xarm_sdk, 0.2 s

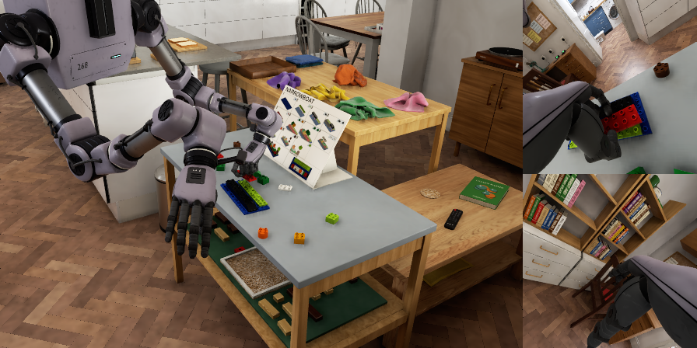R 663 -347 341, 5 -29 -96, 52 -81 27, 96, tips 15 -12 123, 26 105 124, 5 106 125, -16 106 122, -40 102 103. L 319 388 49, 0 0 -100, 30 95 0, 15, tips 15 -25 109, 23 -65 109, 5 -45 64, -12 -42 57, -28 -40 52. Base. Camera 1122 -944 869, -43 78 -46, 87 49 1
right.set_servo_cartesian([662.6, -347.3, 341.1, 164.2, 5.9, 30.9])
right.set_gripper_position(850)
right.move_thumb(15.0, -12.1, 123.1)
right.move_index(25.9, 105.4, 124.4)
right.move_middle(5.0, 106.3, 125.3)
right.move_ring(-16.1, 106.2, 121.7)
right.move_little(-39.7, 102.0, 103.2)
left.set_servo_cartesian([319.3, 388.5, 49.3, -179.8, 0.0, 162.6])
left.set_gripper_position(134)
left.move_thumb(15.4, -24.9, 108.6)
left.move_index(22.6, -65.3, 109.5)
left.move_middle(5.0, -44.6, 64.3)
left.move_ring(-11.7, -42.3, 56.8)
left.move_little(-27.7, -39.9, 52.3)
base.move(0.0, 0.0, 0.0)

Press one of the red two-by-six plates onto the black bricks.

right.set_servo_cartesian([662.5, -347.4, 341.1, 164.2, 5.9, 30.9])
right.move_thumb(15.0, -12.0, 123.1)
right.move_ring(-16.1, 106.2, 121.8)
left.set_servo_cartesian([313.6, 376.1, 56.3, -179.8, 0.0, 160.1])
left.set_gripper_position(0)
left.move_thumb(16.2, -29.0, 107.2)
left.move_index(22.6, -60.5, 107.5)
left.move_middle(5.0, -44.8, 65.0)
left.move_ring(-11.5, -41.5, 57.4)
left.move_little(-27.5, -40.0, 52.3)
base.move(0.0, -0.2, 0.0)
